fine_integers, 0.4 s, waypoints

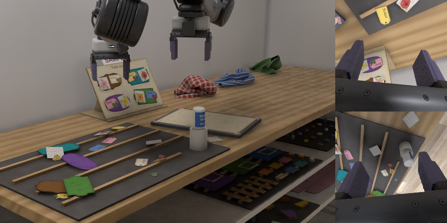R 75 84 238, 0 0 -100, -92 -39 0, 80. L 294 170 172, 3 0 -100, 63 78 2, 80. Base. Camera -656 1204 441, 57 -78 -26, -81 -59 0
7477,8427,23820,26172,-17318,-5,7997,29384,17039,17171,10330,29386,124,7999,0,0,0

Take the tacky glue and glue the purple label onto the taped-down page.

994,14690,17404,26159,-17330,11,6591,23889,27872,15191,6802,30044,38,6593,-8,6,-2
